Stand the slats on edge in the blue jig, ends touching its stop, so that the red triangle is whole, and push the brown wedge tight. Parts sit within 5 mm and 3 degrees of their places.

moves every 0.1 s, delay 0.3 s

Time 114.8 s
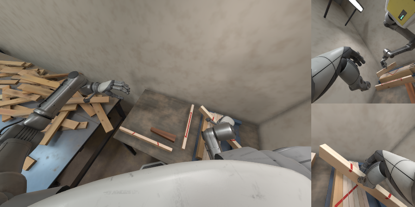C554 R611663323508598517587485547014t516535634i525565636m506564635r488563631e585637218 L454619352579560493439580499062t512489634i525410635m506410636r489410631e375598277 E490554

R525503478498535515500t500541481e488509530
R521507481500531513500t500540481i494479491e487508525
R516510485501525510500t500539482i496475489
R510511490500515506500t500538482
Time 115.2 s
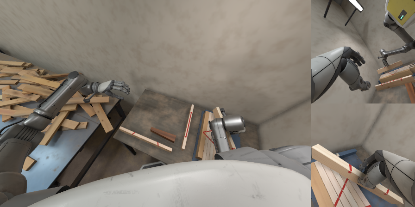C554 R622664314493599512600508495014t516535634i526565636m506564635r488564631e583641228 L454620352579560493439580499062t512489634i525410635m506410636r489410631e375598277 E490554

R504509495500506503500t499539481
R501505498500502501500t500541481i490484493
Rt500541480
Rt501541480i492482492
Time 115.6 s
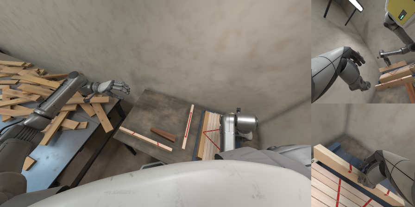C554 R628668309484597516592520466013t516533634i532561635m506564635r488566632e579642232 L454619352579560493439580499062t512489634i525410635m506410636r489410631e375598277 E490554

Rt500540481i495476490
Rt500539481i496475489
Rt500539481
R501504499499499501500t500539481i500473488
